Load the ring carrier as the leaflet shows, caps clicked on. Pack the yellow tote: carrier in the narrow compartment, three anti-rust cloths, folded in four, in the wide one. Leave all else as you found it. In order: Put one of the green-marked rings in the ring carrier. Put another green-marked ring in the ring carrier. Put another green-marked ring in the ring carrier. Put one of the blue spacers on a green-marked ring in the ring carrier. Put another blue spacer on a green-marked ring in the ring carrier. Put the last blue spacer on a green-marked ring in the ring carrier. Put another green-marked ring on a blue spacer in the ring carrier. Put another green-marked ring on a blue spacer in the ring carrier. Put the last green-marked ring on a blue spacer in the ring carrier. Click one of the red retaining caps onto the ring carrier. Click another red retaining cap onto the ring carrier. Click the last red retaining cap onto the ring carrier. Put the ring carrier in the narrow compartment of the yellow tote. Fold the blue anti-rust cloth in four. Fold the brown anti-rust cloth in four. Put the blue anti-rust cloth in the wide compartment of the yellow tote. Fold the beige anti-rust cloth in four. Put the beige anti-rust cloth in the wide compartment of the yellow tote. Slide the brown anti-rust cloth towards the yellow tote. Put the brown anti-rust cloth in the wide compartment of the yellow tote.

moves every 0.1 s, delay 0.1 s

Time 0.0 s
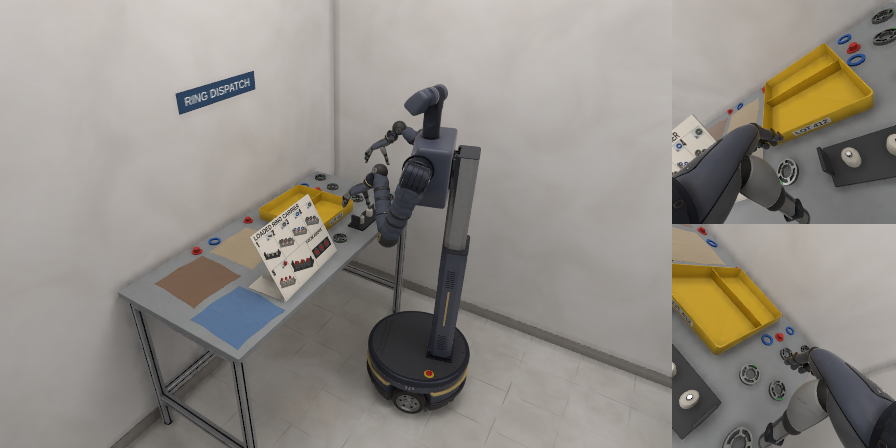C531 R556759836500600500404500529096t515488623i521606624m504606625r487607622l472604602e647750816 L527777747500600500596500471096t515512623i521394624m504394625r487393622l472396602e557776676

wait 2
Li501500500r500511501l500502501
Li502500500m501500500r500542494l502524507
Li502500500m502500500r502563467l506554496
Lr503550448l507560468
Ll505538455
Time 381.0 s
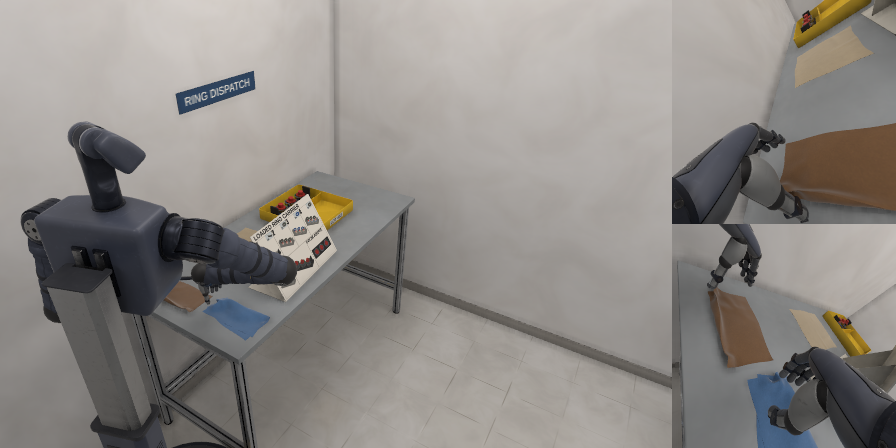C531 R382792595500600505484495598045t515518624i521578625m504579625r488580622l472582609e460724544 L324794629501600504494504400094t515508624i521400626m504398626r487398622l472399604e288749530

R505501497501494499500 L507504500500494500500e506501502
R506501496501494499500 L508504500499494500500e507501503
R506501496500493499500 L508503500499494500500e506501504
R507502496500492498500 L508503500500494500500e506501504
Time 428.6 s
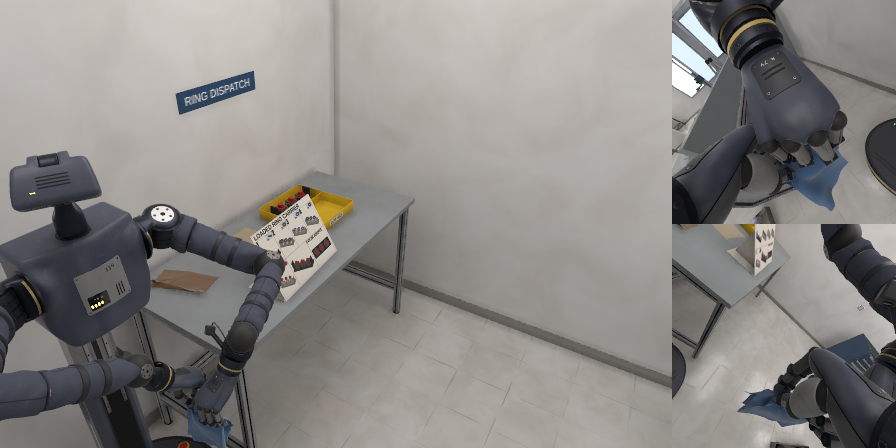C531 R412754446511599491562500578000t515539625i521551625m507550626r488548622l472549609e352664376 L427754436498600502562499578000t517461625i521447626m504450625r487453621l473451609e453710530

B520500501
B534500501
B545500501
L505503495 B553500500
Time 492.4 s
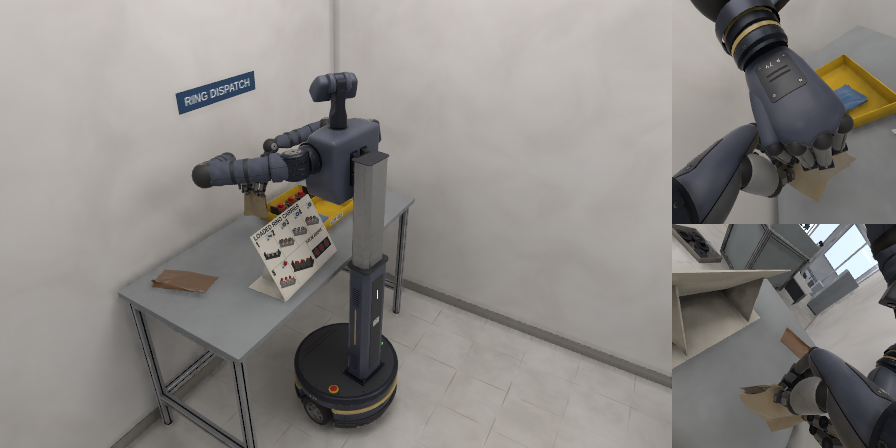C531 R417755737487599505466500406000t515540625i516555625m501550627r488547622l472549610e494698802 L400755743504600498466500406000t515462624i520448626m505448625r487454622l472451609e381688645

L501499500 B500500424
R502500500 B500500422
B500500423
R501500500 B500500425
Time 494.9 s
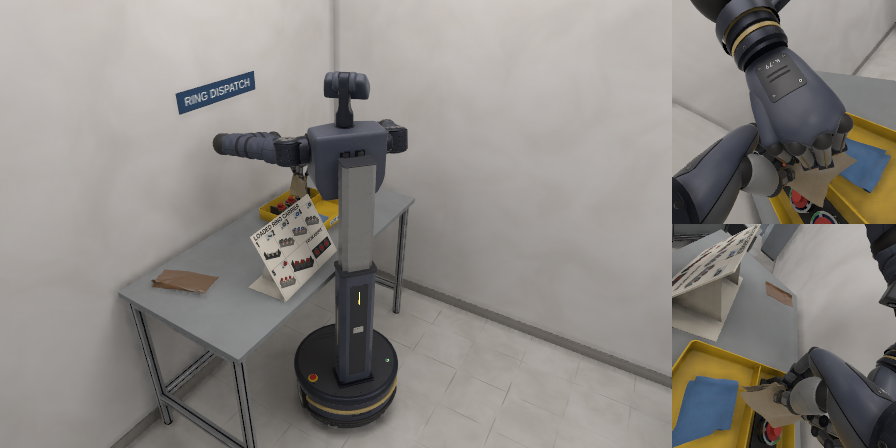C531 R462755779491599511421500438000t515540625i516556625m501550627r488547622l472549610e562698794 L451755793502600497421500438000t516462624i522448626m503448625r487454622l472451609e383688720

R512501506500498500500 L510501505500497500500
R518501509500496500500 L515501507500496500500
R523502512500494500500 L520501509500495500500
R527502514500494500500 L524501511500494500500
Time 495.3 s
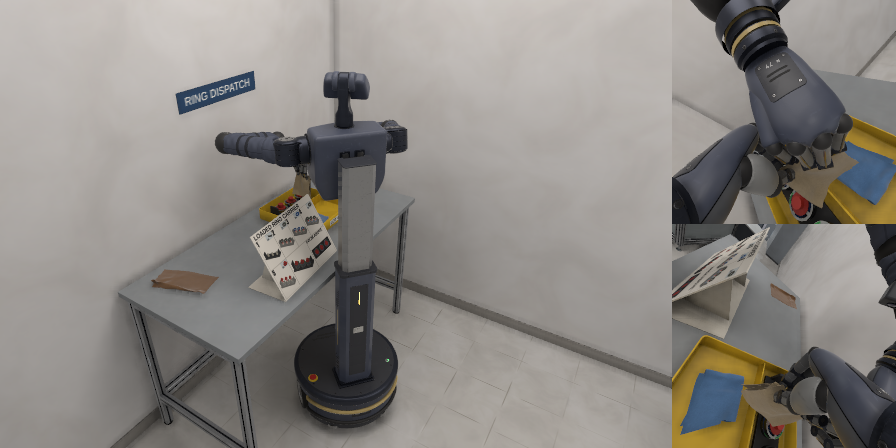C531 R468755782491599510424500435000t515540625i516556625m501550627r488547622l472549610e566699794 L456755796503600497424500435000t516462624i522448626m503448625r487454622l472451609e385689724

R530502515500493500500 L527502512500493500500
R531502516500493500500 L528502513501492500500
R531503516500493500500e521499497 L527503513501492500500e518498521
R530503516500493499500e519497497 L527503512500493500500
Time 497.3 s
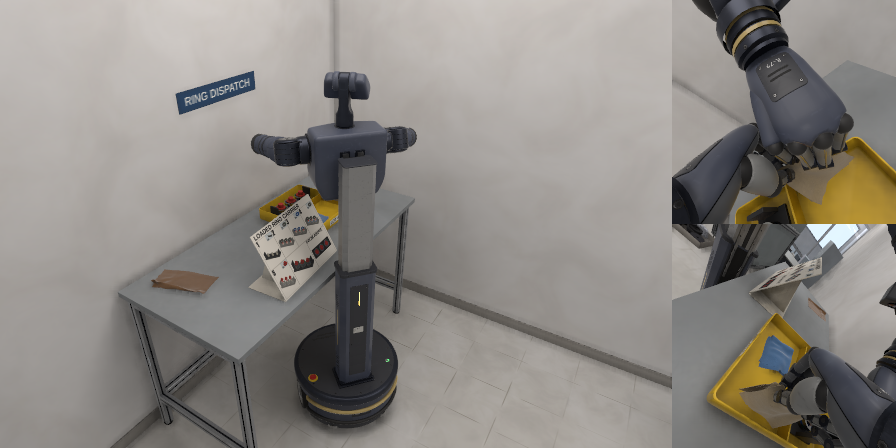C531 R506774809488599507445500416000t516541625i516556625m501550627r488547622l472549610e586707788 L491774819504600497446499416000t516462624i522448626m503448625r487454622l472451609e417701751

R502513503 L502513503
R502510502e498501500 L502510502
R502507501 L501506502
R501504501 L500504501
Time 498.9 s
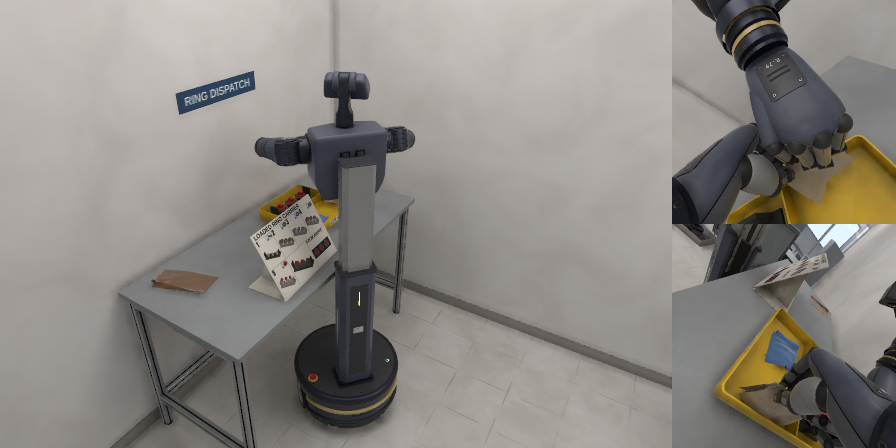C531 R508780811488599508445500416000t516541625i516556625m501550627r488547622l472549610e584709787 L493780821504600497446500416000t516462624i522448626m503448625r487454622l472451609e421705752

hold
hold
R499501499 L499502499
R499503498 L499503498501500500500
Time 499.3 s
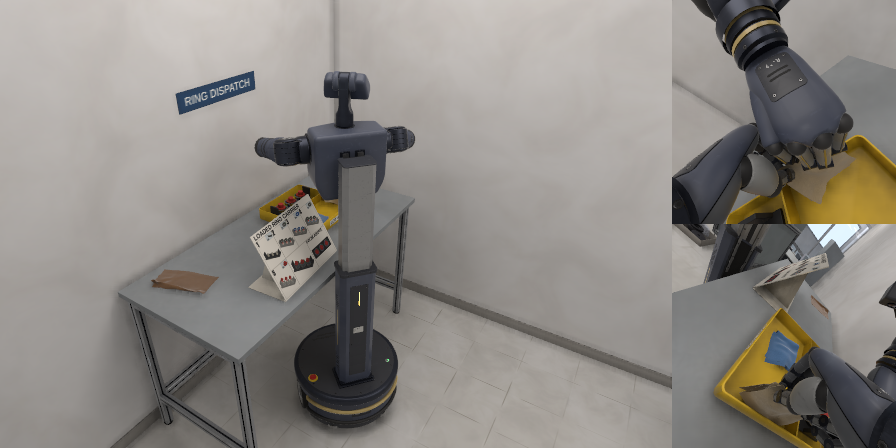C531 R508780811488599508445500416000t516541625i516556625m501550627r488547622l472549610e584709787 L493780821504600497446500416000t516462624i522448626m503448625r487454622l472451609e421705752

R498506496501499499500 L498506497
R497508495 L497508495501500499500
R495511493501500499500 L495511493502500499500e493505495
R494513491502500499500 L493512491502500499500e491506493
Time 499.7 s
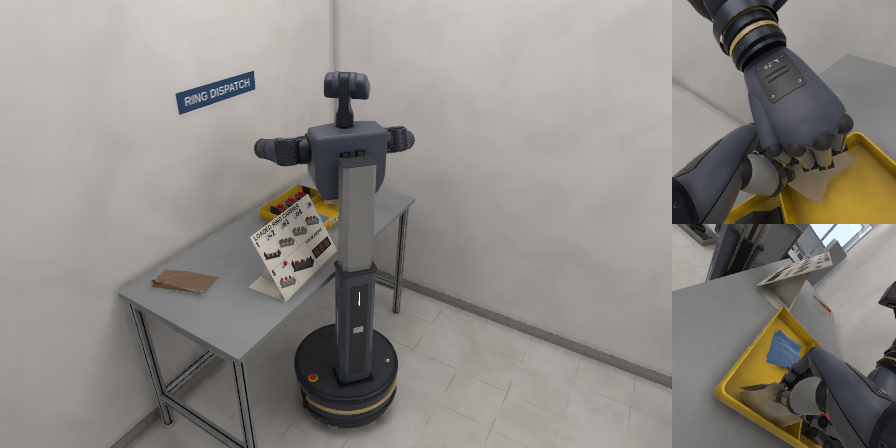C531 R507782810489599508446501416000t516541625i516556625m501550627r488547622l472549610e583710787 L492782820504600499446501416000t516462624i522448626m503448625r487454622l472451609e420707751

R493513488503500499500 L492512489502500498500e489509491
R492512486503500498500 L491512487502500498500e487511488
R491511484502500498500 L491512484503500498500e485511486
R490510484502500498500 L489510484503500498500e484511485
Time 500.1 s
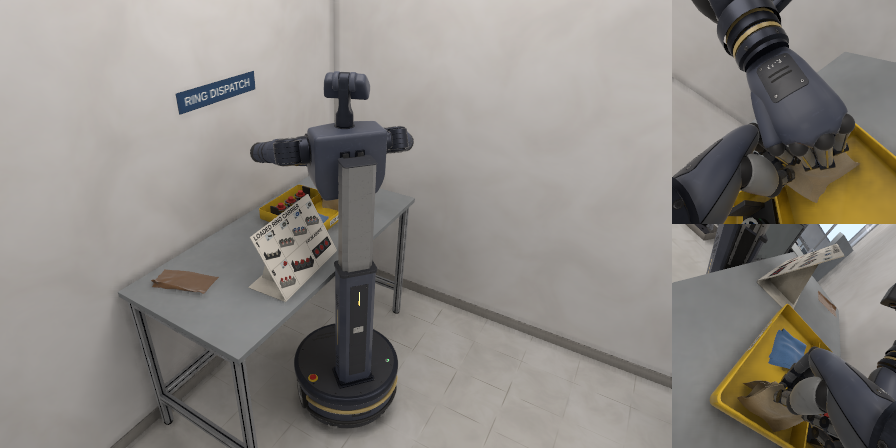C531 R504788805491599512446505416000t516541625i516556625m501550627r488547622l472549610e582712787 L489788815506600502446505416000t516462624i522448626m503448625r487454622l472451609e415710747

R489509483503500499500 L489510483503500498500e484512483
R489508484503500499500 L489509484
R492508486502500499500 L491508486502500499500
R494507489502500499500 L493507489502500499500
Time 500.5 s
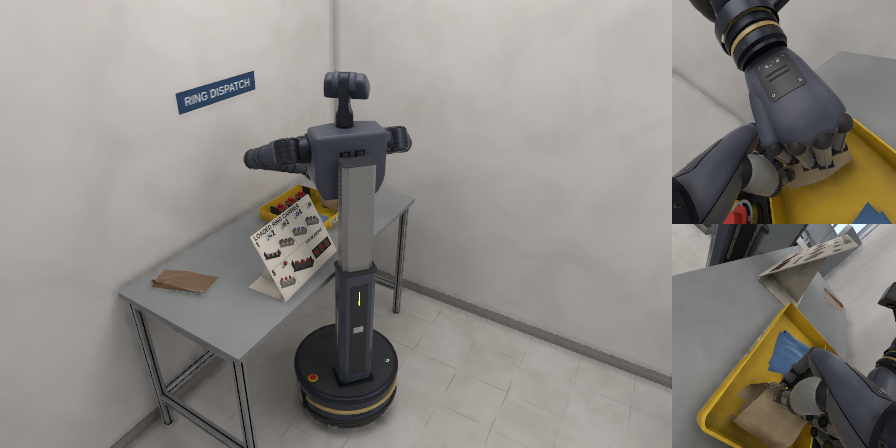C531 R499792798493599516447510416000t516541625i516556625m501550627r488547622l472549610e580714787 L484792808509599506446510416000t516462624i522448626m503448625r487454622l472451609e409715740

R496504492 L495505492
R497502495 L497503495
R499501497
R500501499
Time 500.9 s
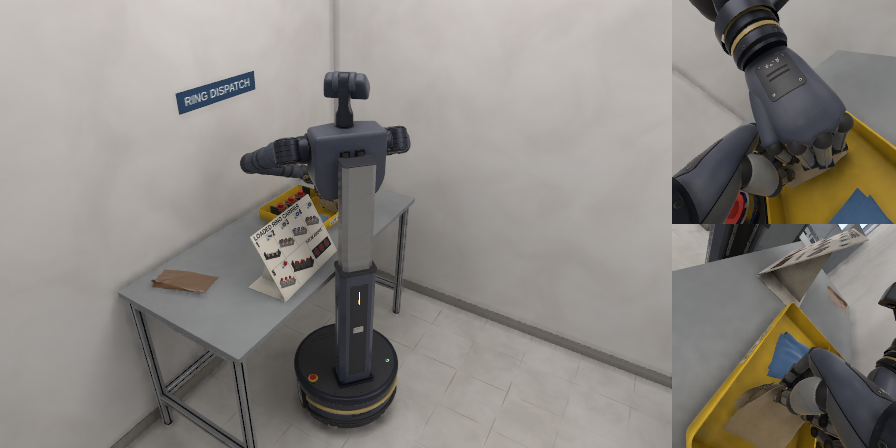C531 R497794795494598517447512416000t516541625i516556625m501550627r488547622l472549610e579715786 L482794805509599508446512417000t516462624i522448626m503448625r487454622l472451609e406718736

hold
hold
R499500499501501499500 L499501498501500499500
R498502497 L498503497
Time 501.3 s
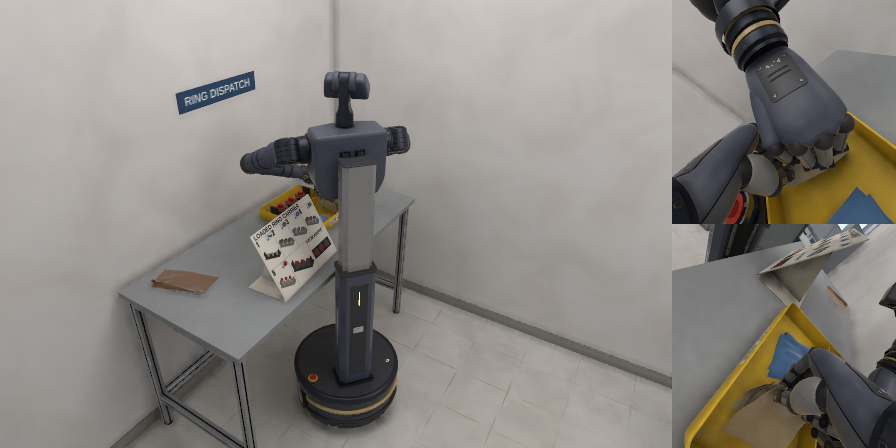C531 R497795795494598517447512416000t516541625i516556625m501550627r488547622l472549610e579715786 L482794805509599508446512417000t516462624i522448626m503448625r487454622l472451609e406718736

R497504494 L496505494
R496506492501500499500 L495506492501500499500
R494509490502500499500 L493508490502500499500
R492511488502500499500 L492511488503500499500
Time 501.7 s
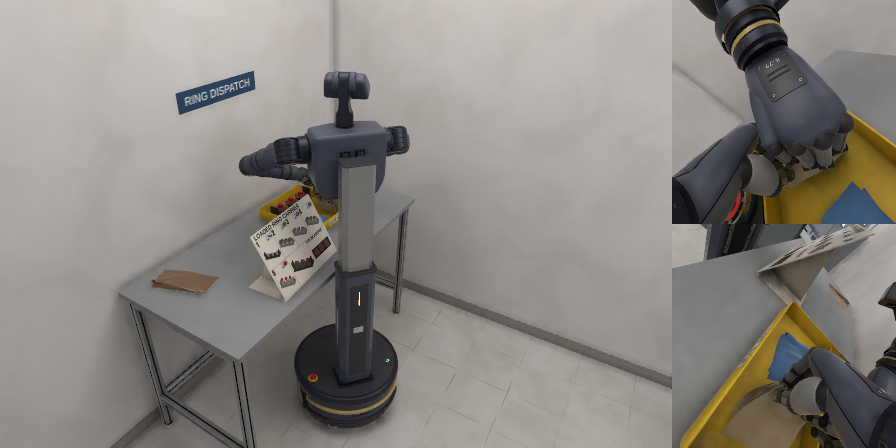C531 R496796793496598519446513417000t516541625i516556625m501550627r488547622l472549610e578716786 L481796802511599509446513417000t516462624i522448626m503448625r487454622l472451609e404720733

R491511487502500498500 L491512487503500498500
R491511487503500498500e490502501 L490512486502500498500
R492511487503500499500e491502501 L491511486502500498500
R493511487502500499500 L492512487502500499500
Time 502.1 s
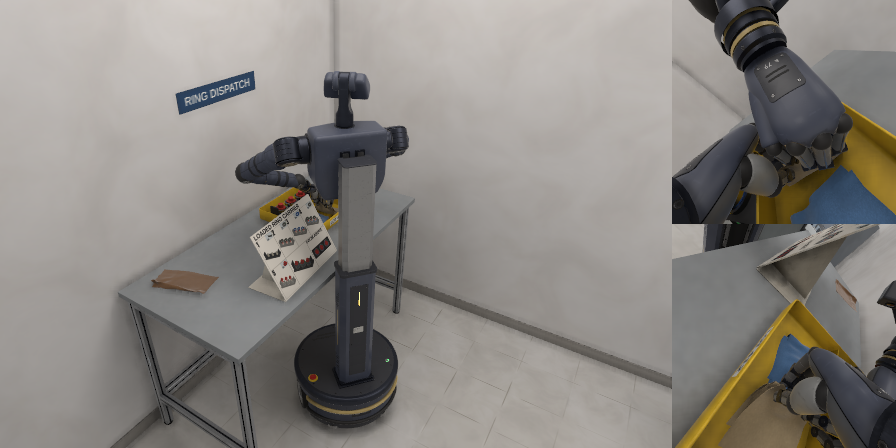C531 R492801788498598522447518417000t516541625i516556626m501550627r488547622l472549610e574718786 L477801797513598513447518417000t516462624i522448626m503448625r487454622l472451609e401725725

R493510488502500499500 L492511489502500499500
R493509489502500499500 L493509489502500499500
R494508490502500499500 L494508490502500499500
R495507492502500499500 L495507492502500499500
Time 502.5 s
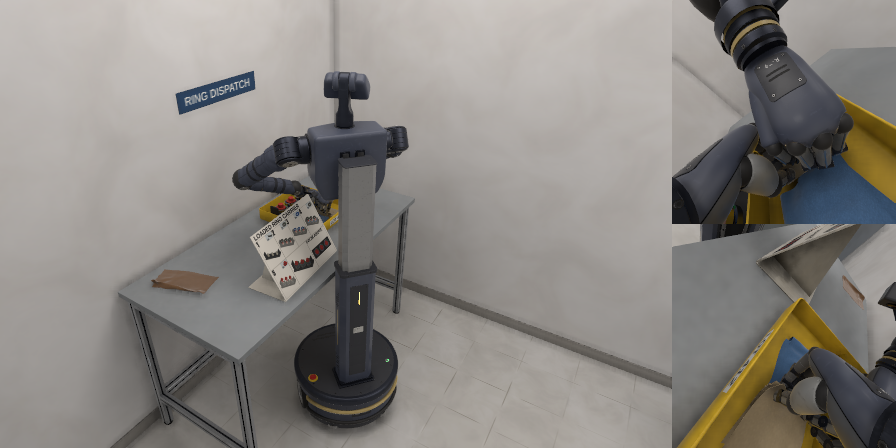C531 R489805783500597525447521418000t516541625i516556626m501550627r488547622l472549610e570720786 L474805792515598516447521418000t516462624i522448626m503448625r487454622l472451609e399729718

R496506494 L496506494
R498504495501501499500 L497505495501500499500
R499503497 L498503497
R499502498 L498502498
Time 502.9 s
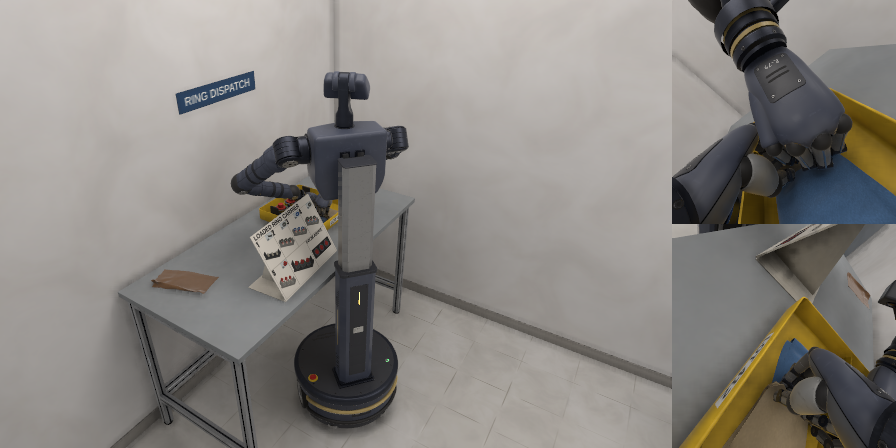C531 R487808780501596527447524418000t516541625i516556626m501550627r488547622l472549610e567721785 L473808789516597518447524418000t516462624i522448626m503448625r487454622l472451609e398732713

hold
R500500499
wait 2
Lt504466483r500499500
Rt502525487i504486494m503494495r499505500l499505500 Lt502476489i498514494m502503497r500494500l499495501
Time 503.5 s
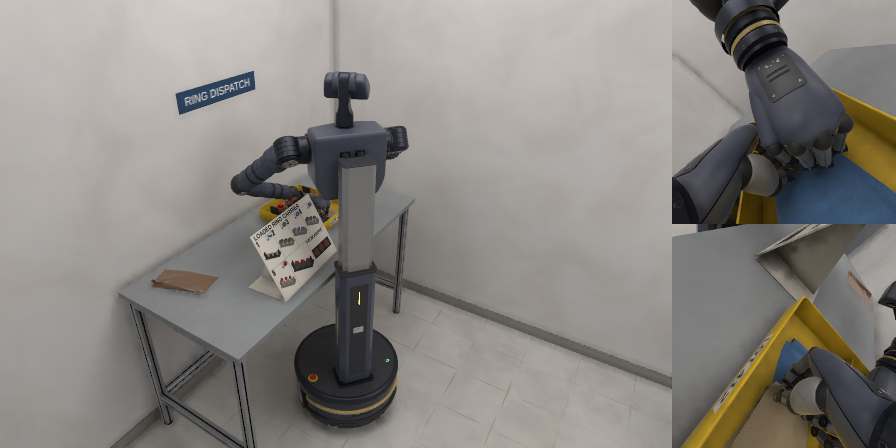C531 R487809779502596527447524419000t516541625i516556626m501550627r488547622l472549610e567721785 L472809789516597518447524418000t516462624i522448626m503448625r487454622l472451609e398732712

Rt500502496i505501498m502507498r499512501l498514501 Lt500496498i499495500m501492500r499487500l499488501
Rt498486499i503511499m501517499r500519500l500519500 Lt499511500i499486499m501486500r500481500l500482500
Rt497483500i501512500m501517500r501514500l501515500 Lt499515501i499483500m500486501r500485500
Rt498483501i501511501m501513500r501509499l501507499 Lt499515501i499487499r501490500l501494499
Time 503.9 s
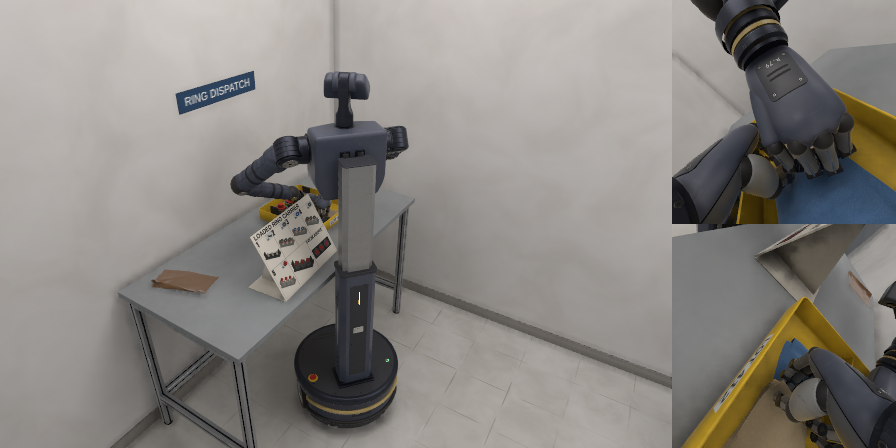C531 R487809779502596527447524419011t516536623i521562624m503561625r487562622l471565610e567721785 L472809789516597518447524418012t516465623i521440626m504437625r487438622l471436610e398732712

Rt500493501i501504501m501504500r500504500l501504499 Lt500506500i500495499m500497500l501495499
Rt500499500
Ri500499500m500499500 Li500501500
Rt500501500
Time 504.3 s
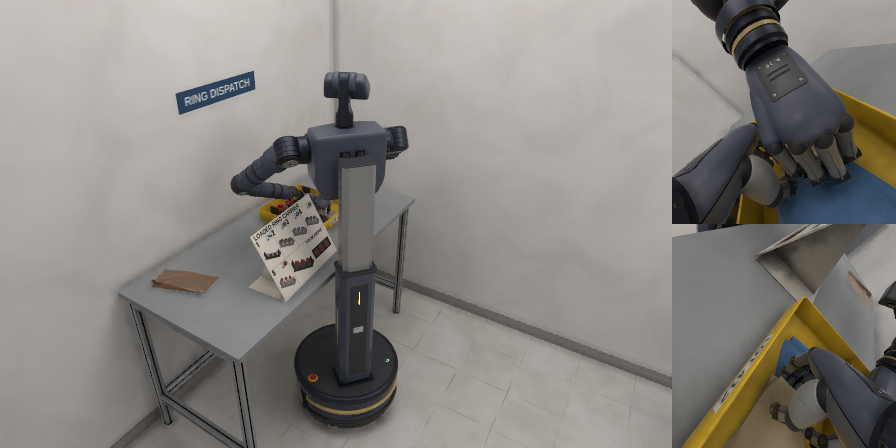C531 R487809779502596527447524419029t515525624i521569626m504569626r487568622l472571609e567721785 L472809789516597518447524418029t515475624i521431625m504432625r488431622l472429609e398732712

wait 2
R500499499 L500499499
R499498499 L499498498
R499497498 L498497498
R498495497 L498495497
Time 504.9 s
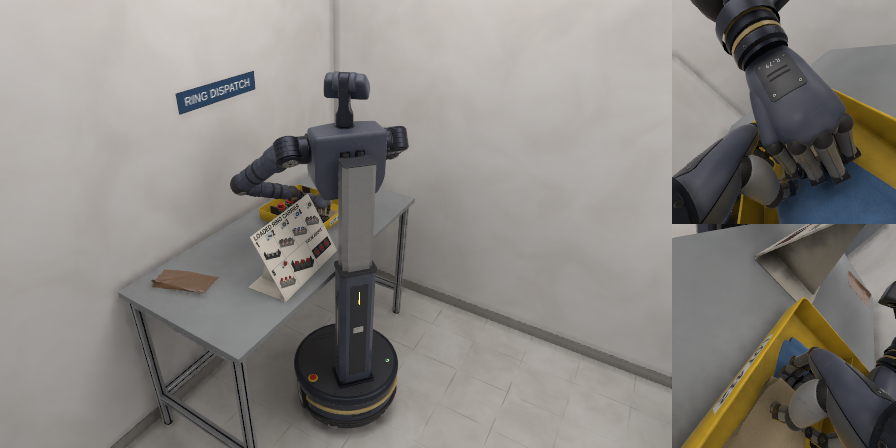C531 R487808779502596527447524419028t515525624i521569625m504569625r487568622l472571609e567721785 L472808788516597518447524418028t515475624i521432625m504432625r488431622l472429609e398732712

R498492496 L498492496
R497489496 L497490495
R497487496 L497487495
R497485495 L497484496
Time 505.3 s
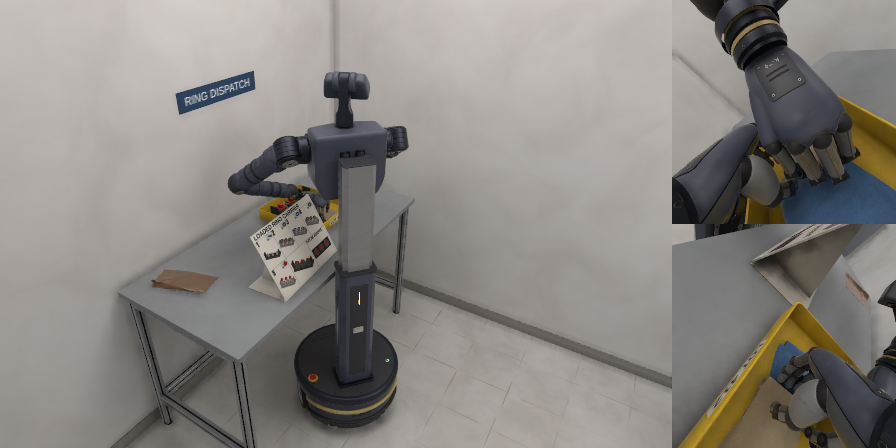C531 R486804777502596528447524419028t515525624i521569625m504569625r487568622l472571609e567720786 L471804787516597518447524418028t515475624i521432625m504432625r488431622l472429609e396730711

R498483495 L497483496
R498482497 L498483496
R498484498e500489505 L498485497
R499487498 L499487498
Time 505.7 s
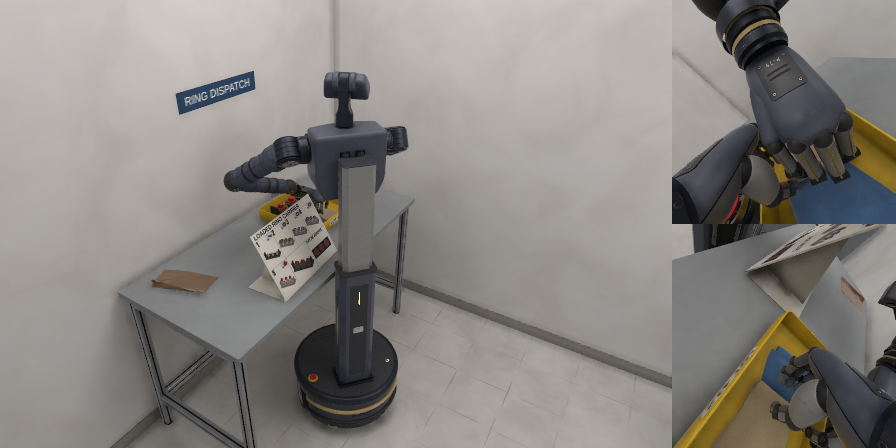C531 R485797776501596528447524419028t515525624i521569625m504569625r487568622l472571609e568717787 L470797785516597518447524418028t515475624i521432625m504432625r488431622l473429609e392727709

R499491498 L499491499
R500495499 L500494499
R500497500
L500499500
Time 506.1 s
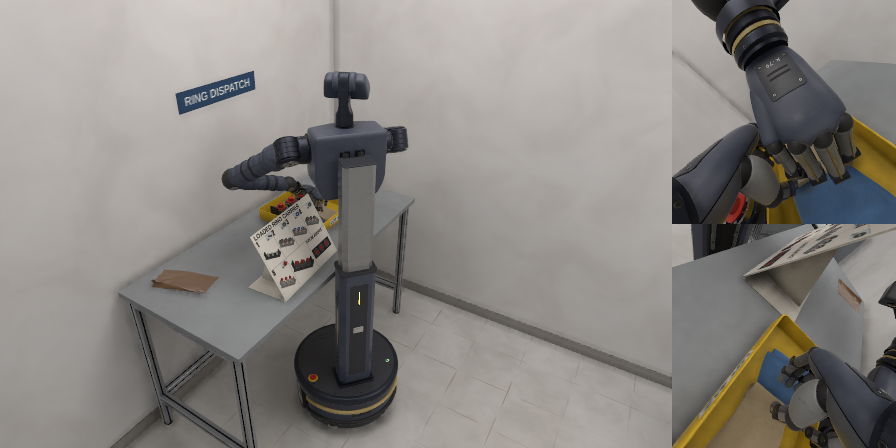C531 R485794775502596527447524419028t515525624i521569625m504569625r487568622l472571609e567714788 L469794784516597518447524418028t515475624i521432625m504432625r488431622l473429609e390724709

hold
hold
R501498501t500495500i500504500m500504500r500505500l500505500 L499498499t500505500i500495500m500495500r500495500l500495500
R503496503499500500500t500488500i500512500m500512500r500512500l501510500 L499495499t500512500i500488500m500488500r500488500l500488500
R505493506497501500500 L498491498499500501500
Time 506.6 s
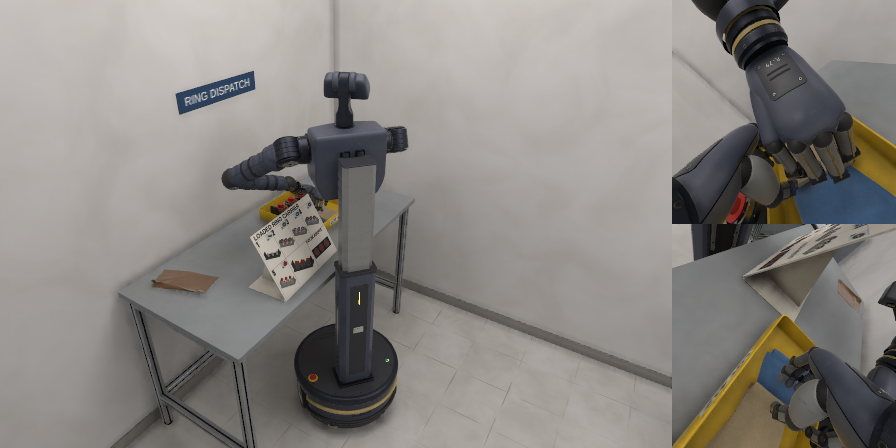C531 R485793775502596527447524419030t515524624i521569625m504569625r487570622l472572609e568714789 L469793784516597518447524418030t515476624i521431625m504430625r488430622l472428609e390724709

R508490510495502500500l500507500 L496488497498501502500e493485505
R511486513494503500500 L494484496498501503500e491479507
R513484515493503500500 L493482495497501504500e491479506
R514483516493504499500 L494480495497501504500e492479505
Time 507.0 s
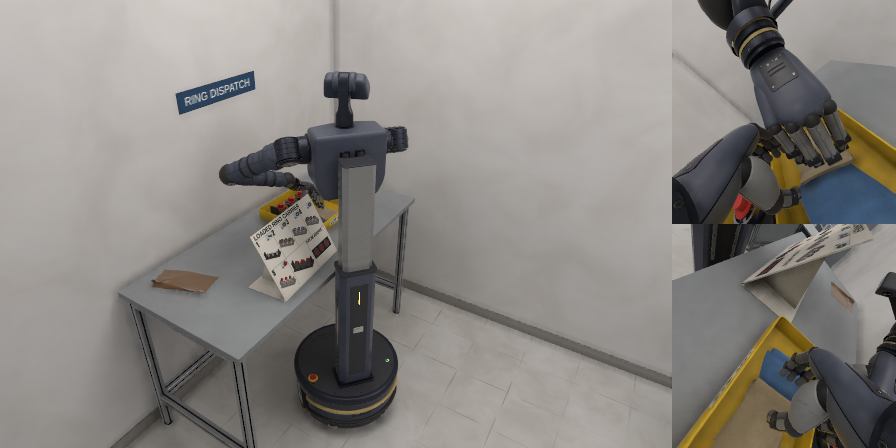C531 R488789779502598521445519419052t515514624i521580625m504580626r487580622l473582609e572712789 L467788783514598516446521418052t515487624i521420625m504420625r487419622l472417609e387718710

R515482517493504499500 L493479494497501504500e492478504
R517482516493505500500 L491479495497502503500e491477502
R520484515494507500500 L489480495497502503500
R525486514496510500500 L488480495497503502500
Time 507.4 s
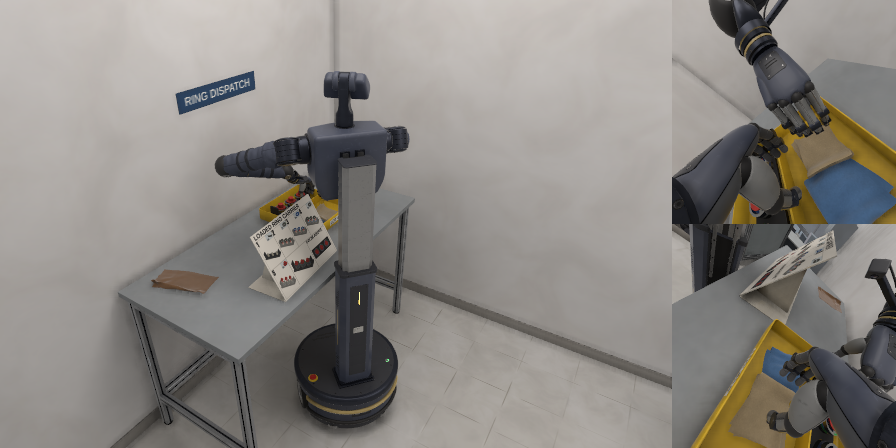C531 R494782785503599511440510421052t515513624i521580625m504581625r487580622l473583609e579709789 L464780781509599512444514419052t515487624i521420625m504420625r487419622l472417609e383709712

R528487513497513501500 L486481495498503502500
R532488511498515501500 L484482496499504501500
R535489510498516501500 L482482496499505501500
R536490510499517501500e540487484 L481482495499505501500
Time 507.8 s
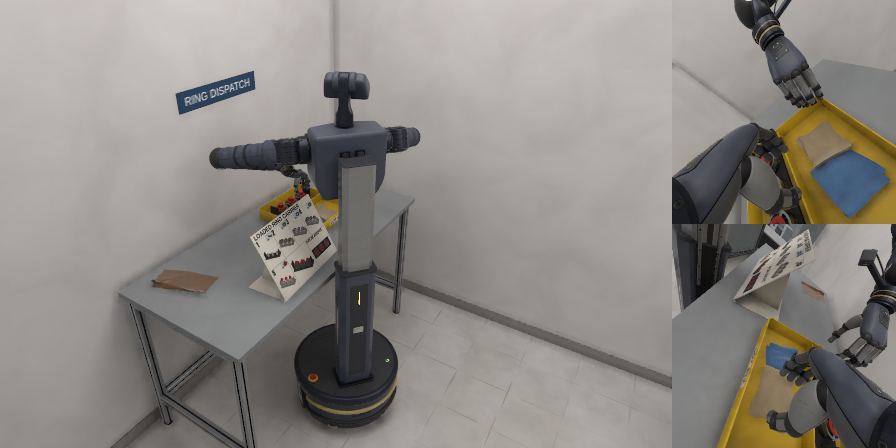C531 R506776791504600505426506433052t515513624i521580625m504581625r487580622l473583609e592705786 L458772779506599509440511421052t515487624i521420625m504420625r487419622l472417609e379699709

R536490511499517501500 L482483495499504500500
R536489511499517501500 L481484496499504500500
R536490510499518501500 L480483496499505501500
R536490510500518501500 L481483496499505501500
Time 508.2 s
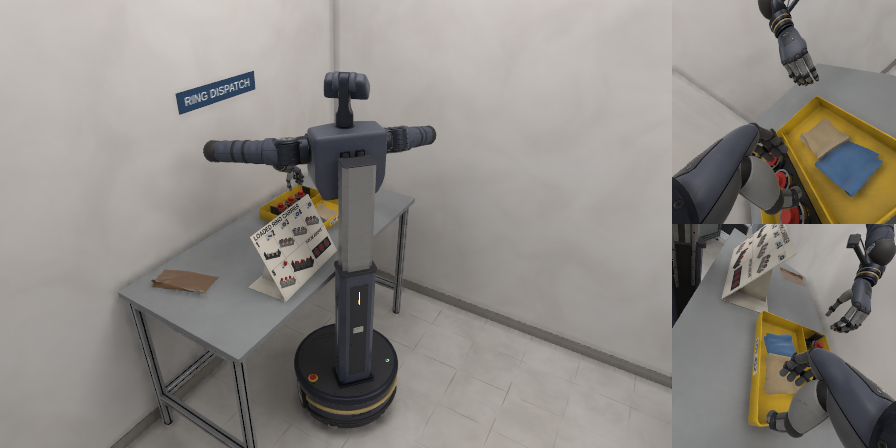C531 R522771796503600502412504453052t515513624i521580625m504581625r487580622l473583609e609700778 L449764776506600507434509425052t515487624i521420625m504420625r487419622l472417609e376689704

R537490510500517501500 L482483496499505500500
R536490510499516502500 L481483496500505500500
R534490509499516502500 L482484496500504501500e496490485
R529492508499514501500 L485486496499504501500e497493488
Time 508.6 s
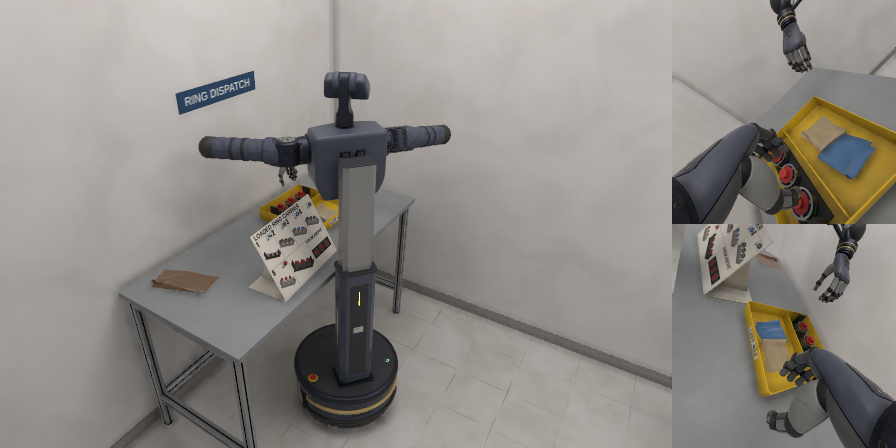C531 R537767800501600501403501477052t515513624i521580625m504581625r487580622l473583609e623696767 L441757775506600506429509430052t515487624i521420625m504420625r487419622l472417609e374683698

R523494507500511500500 L488489497499503500500e497496491
R516496505500508500500 L491493499499502500500
R510497503500505500500 L494496500
R504499501 L497498500500501500500
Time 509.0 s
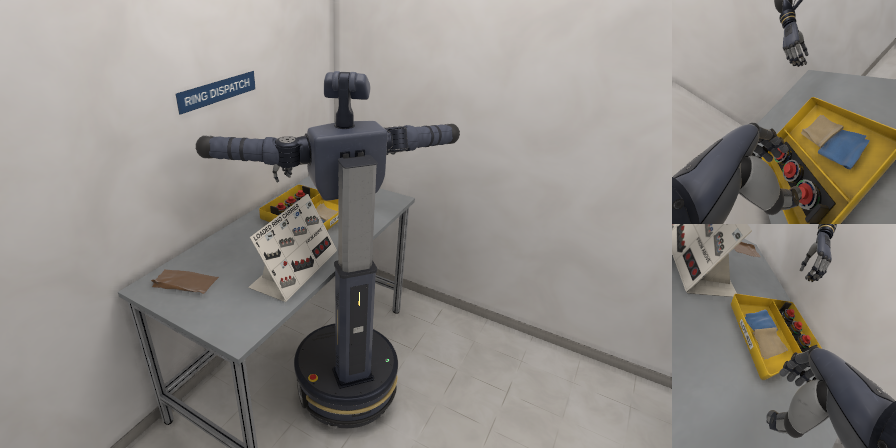C531 R548764803500600501400500495052t515513624i521580625m504581625r487580622l473583609e630692759 L436752773506600505426508433052t515487624i521420625m504420625r487419622l472417609e373681693

hold
R500500500
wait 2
B500500505
B500500516
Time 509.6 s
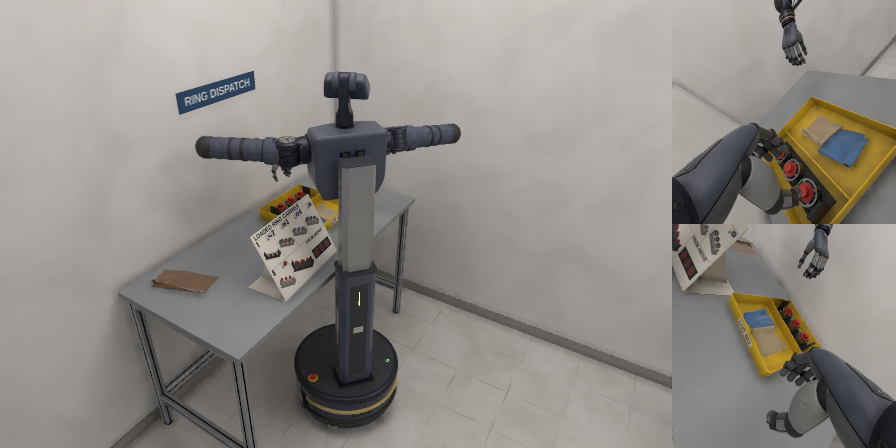C531 R549764803500600500400500497052t515513624i521580625m504581625r487580622l473583609e630691759 L435751773506600505425508434052t515487624i521420625m504420625r487419622l472417609e373681693

B500500529
R498499500 B500500540
L498500499 B500500550
B500500559
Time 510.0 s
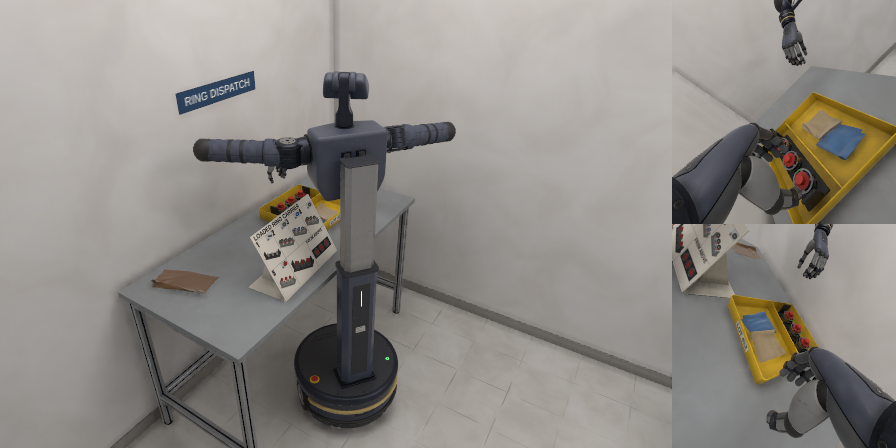C531 R540764806500600500401500489052t515513624i521580625m504581625r487580622l473583609e624692767 L429751767505600505430507429052t515487624i521420625m504420625r487419622l472417609e372681682

L499499499 B500500566
L500499499500499500500 B500500571
L500500499 B500500576
R499500499 B500500579
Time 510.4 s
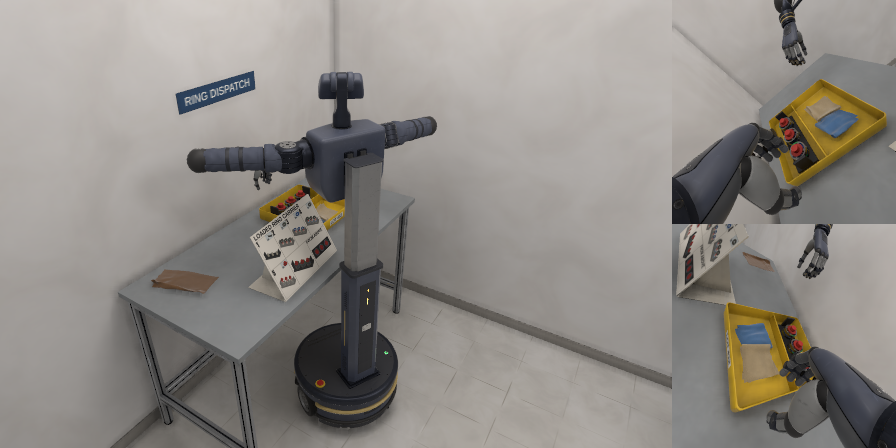C531 R515764809500600500405500470052t515513624i521580625m504581625r487580622l473583609e605692787 L413751749504600506446507416052t515487624i521420625m504420625r487419622l472417609e374681655

B500500580
B500500578
B500500575
B500500571
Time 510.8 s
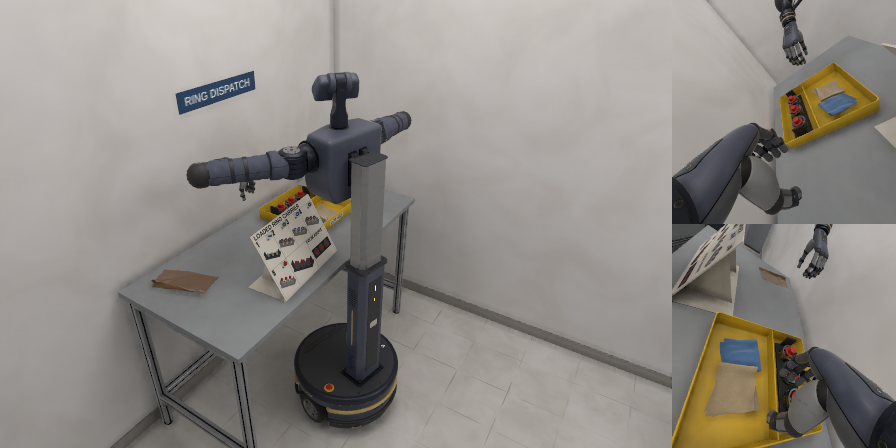C531 R484764805500600500414500449052t515513624i521580625m504581625r487580622l473583609e577692805 L399751723503600507467508406052t515487624i521420625m504420625r487419622l472417609e384681623

B500500565
B500500557
R501500501 B500500547
B500500537
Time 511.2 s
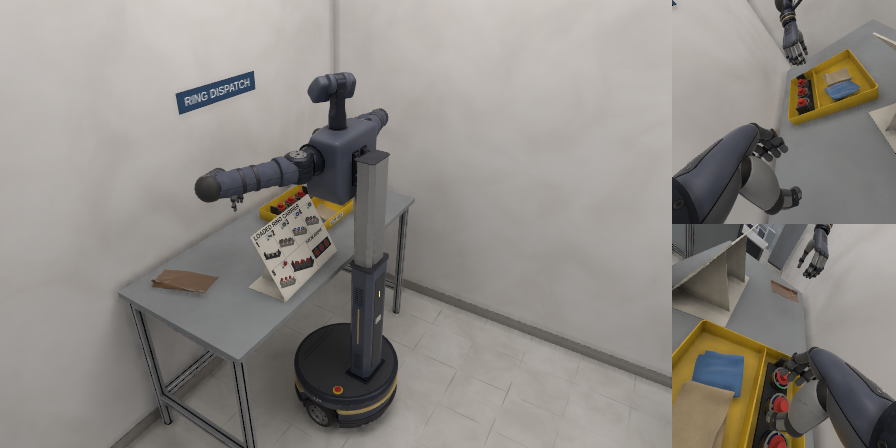C531 R460764797500600500426500433052t515513624i521580625m504581625r487580622l473583609e551692815 L393751700501600507486508401052t515487624i521420625m504420625r487419622l472417609e398681598

B500500526
L501499502 B500500515
R502500501 L501499502500501500500
hold
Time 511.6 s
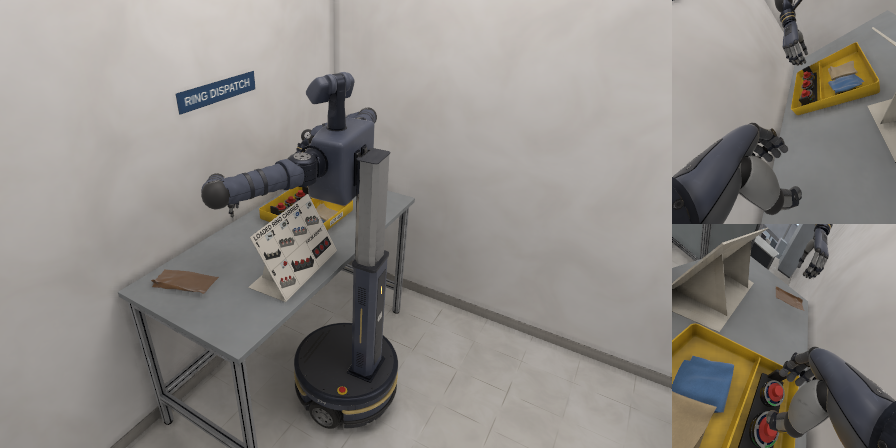C531 R451764792500600500432500427052t515513624i521580625m504581625r487580622l473583609e540692818 L392751690501600508495508400052t515487624i521420625m504420625r487419622l472417609e405681589

hold
hold
hold
L498502497500501500500
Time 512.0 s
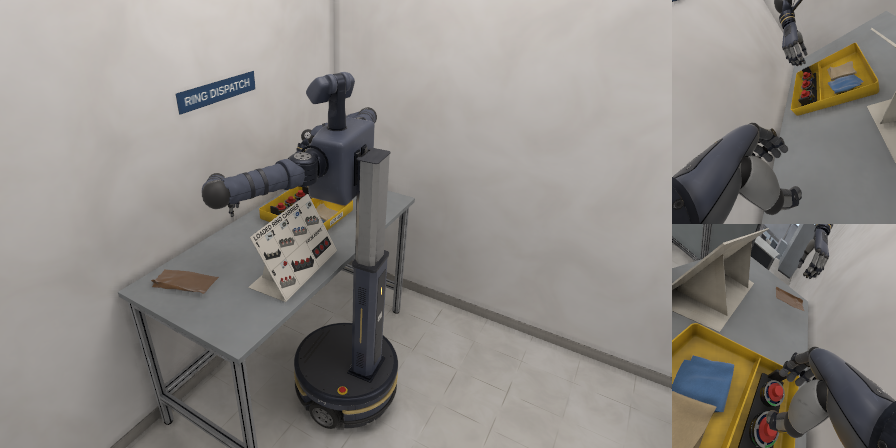C531 R451764792500600500432500427052t515513624i521580625m504581625r487580622l473583609e540691818 L392751690501600508494508400052t515487624i521420625m504420625r487419622l472417609e405681589

L496505494500502500500
L493509491500503500500
L491512488500503500500
L488515484500504500500
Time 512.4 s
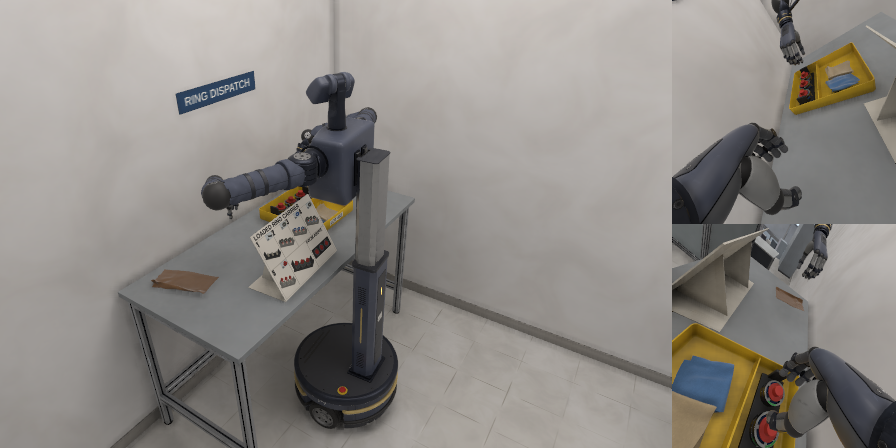C531 R451764792500600500432500427052t515513624i521580625m504581625r487580622l473583609e540691818 L390753688501600507491508401052t515487624i521420625m504420625r487419622l472417609e406682588

L486518481501506500500
L484521477501507500500
L481524475500508500500
L480526473500509500500
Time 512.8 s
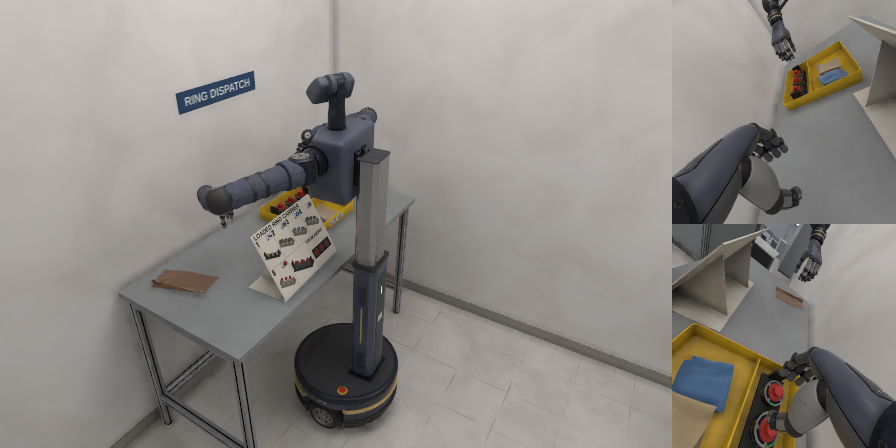C531 R451764792500600500432500427052t515513624i521580625m504581625r487580622l473583609e540691818 L385761680502600508483508402052t515487624i521420625m504420625r487419622l472417609e408686586

L479527473500509500500
L480526473500508500500
L482525475500508500500e496509507
L485525478500507500500e494507509
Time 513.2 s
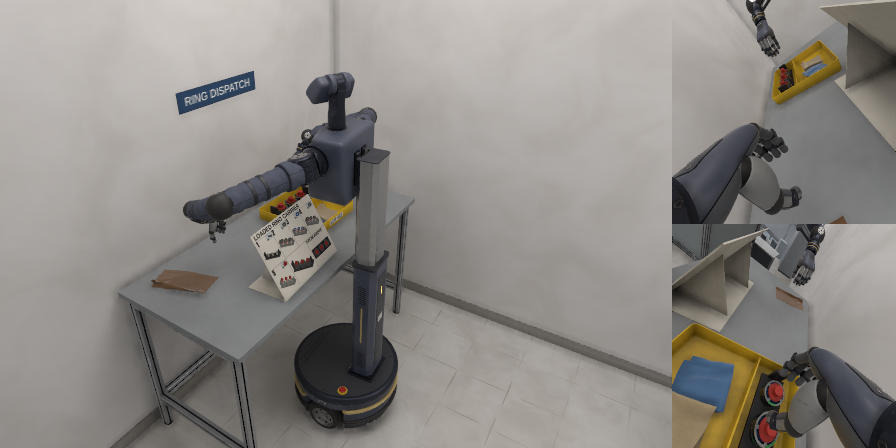C531 R451764792500600500432500427052t515513624i521580625m504581625r487580622l473583609e540691818 L376772669503600508471509405052t515487624i521420625m504420625r487419622l472417609e407691587

L488524482500506501500e495510509
L491524486500505501500e497513508
L494525488500504500500e496514510
L495526489499504500500e495513511
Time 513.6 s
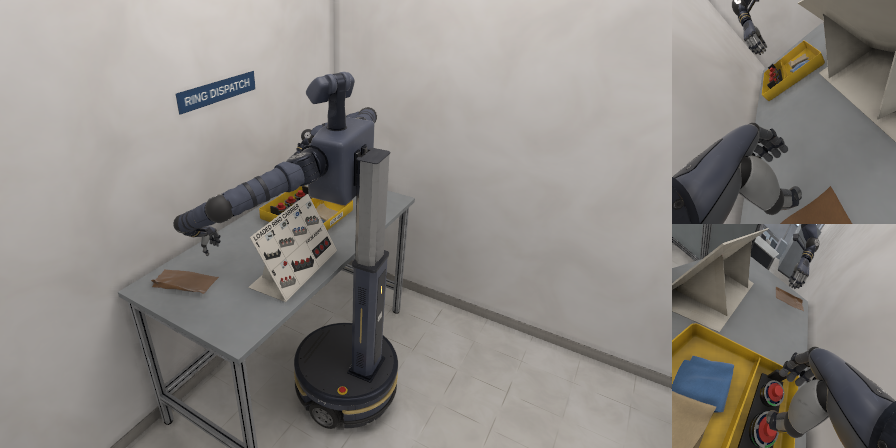C531 R451763792500600500432500427052t515513624i521580625m504581625r487580622l473583609e540691818 L371783660504600509462509408052t515487624i521420625m504420625r487419622l472417609e406695591

L495526490500504500500
L496526490500503501500
L496525490500503501500
L496522491500503500500
